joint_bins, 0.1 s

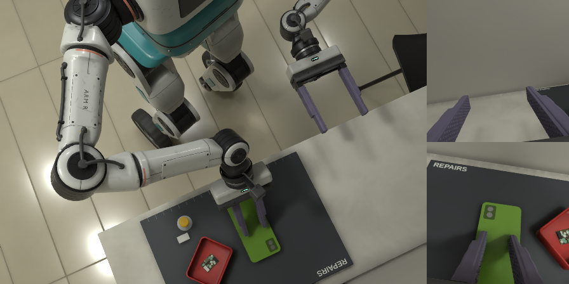R joints 101 46 -120 114 -130 69 100, 541 -254 36, 54 -18 -82, -32 -95 0, 36. L joints 45 42 -91 124 -48 -66 -83, 507 58 112, 95 -32 0, -32 -95 0, 94. Torso joints 367. Camera 553 -395 1218, -18 17 -97, 68 73 0

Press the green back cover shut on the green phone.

135 131 132 137 135 136 127 72 128 128 128 128 128 128 128 186 128
